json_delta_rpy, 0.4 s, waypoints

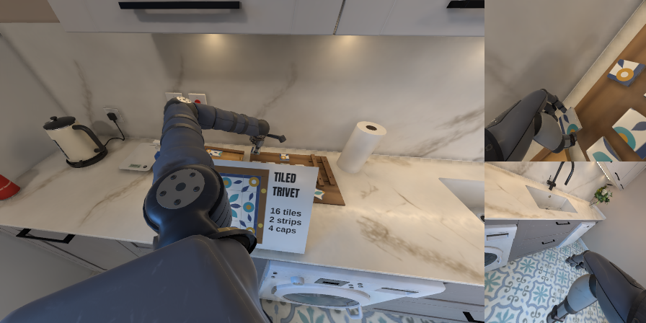R 426 -439 277, 0 0 -100, 100 0 0, 96, tips 15 -12 123, 21 106 124, 4 106 125, -13 107 122, -28 104 102. L 431 662 56, -17 13 -98, -63 -77 0, 27, tips 15 -18 124, 15 -75 125, 7 -44 67, -9 -40 60, -21 -39 55. Base. Head 66 43. Camera 85 75 600, 30 67 -68, 91 -41 0

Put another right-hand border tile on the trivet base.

{"right": {"position": {"x": -1.2, "y": 0.4, "z": 0.6}, "rotation": {"roll": 0.0, "pitch": -0.1, "yaw": 0.0}}, "left": {"position": {"x": -40.3, "y": 13.1, "z": 5.7}, "rotation": {"roll": -0.4, "pitch": 0.1, "yaw": -26.3}, "grip": 0.12, "thumb": {"thumb_x": 0.9, "thumb_y": -14.8, "thumb_z": -2.8}, "index": {"index_x": 1.5, "index_y": 15.1, "index_z": -3.0}, "middle": {"middle_x": 0.0, "middle_y": 0.0, "middle_z": -4.0}, "ring": {"ring_x": -1.0, "ring_y": -1.0, "ring_z": -2.9}, "little": {"little_x": -0.3, "little_y": -1.0, "little_z": -2.6}}}
